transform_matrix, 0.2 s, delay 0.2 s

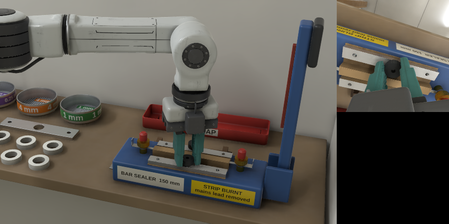R 724 -384 78, 0 0 -100, -31 95 0, 24. Camera -92 -416 618, 88 8 -48, 10 -99 3
matrix: -0.952 -0.305 -0.005 0.724 -0.305 0.952 0.001 -0.384 0.004 0.002 -1.000 0.078; gripper: 0.024

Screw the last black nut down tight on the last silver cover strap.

matrix: -0.706 -0.708 -0.002 0.727 -0.708 0.706 -0.001 -0.385 0.002 0.001 -1.000 0.079; gripper: 0.039
